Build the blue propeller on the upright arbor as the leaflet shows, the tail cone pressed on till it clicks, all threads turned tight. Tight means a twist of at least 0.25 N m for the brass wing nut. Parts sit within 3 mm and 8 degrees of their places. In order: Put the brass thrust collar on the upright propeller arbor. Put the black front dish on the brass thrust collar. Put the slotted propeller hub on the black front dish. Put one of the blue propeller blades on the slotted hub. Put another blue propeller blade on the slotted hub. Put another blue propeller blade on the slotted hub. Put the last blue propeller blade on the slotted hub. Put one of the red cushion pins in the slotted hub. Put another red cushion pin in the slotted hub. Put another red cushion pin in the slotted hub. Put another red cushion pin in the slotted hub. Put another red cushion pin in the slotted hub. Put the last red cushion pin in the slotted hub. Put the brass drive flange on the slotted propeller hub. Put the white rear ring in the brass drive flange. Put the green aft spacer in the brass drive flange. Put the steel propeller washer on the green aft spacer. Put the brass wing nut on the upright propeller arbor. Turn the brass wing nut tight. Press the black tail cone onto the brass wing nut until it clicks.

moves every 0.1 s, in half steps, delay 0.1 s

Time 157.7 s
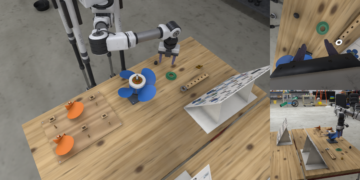C555 R547708443499600500598501479062e464645414

R543594502499506498500
R526592499
R513572499500502500500
R504548498
R500524500
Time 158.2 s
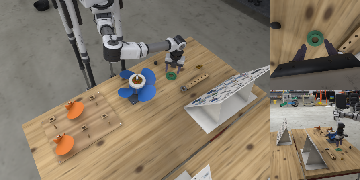C555 R556730444499600500597501475062e473655413

hold
R499500498
hold
hold
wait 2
R500508500
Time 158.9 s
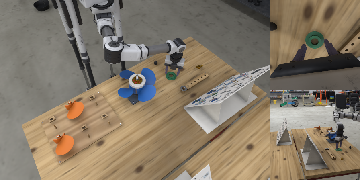C555 R556731444499600500597500475062e473655413

R498518501501500497500
R498526501
R500526500
R502518499
hold
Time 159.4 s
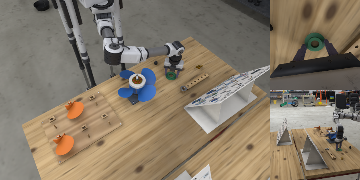C555 R555736444501600500597500475062e472658413

hold
R500498500500500500460
R500500500500500500460
R500500500500500500460
R500500500500500500460
R500500500500500500460
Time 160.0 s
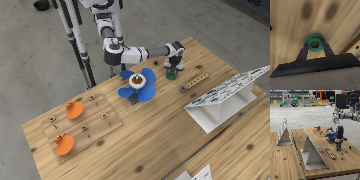C555 R555736444501600500597500475047e472658413

R500500500500500500490
R500500500500500500490
R500500500500500500490
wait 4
R498482501
R497462499
R494430496
R487406491
R474394483
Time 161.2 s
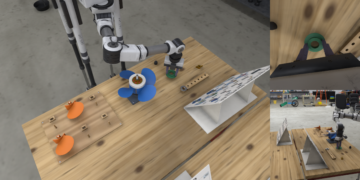C555 R554723443501600500597499475047e469651413

R463396478
R448404469
R438412463
R428424454
R420436452
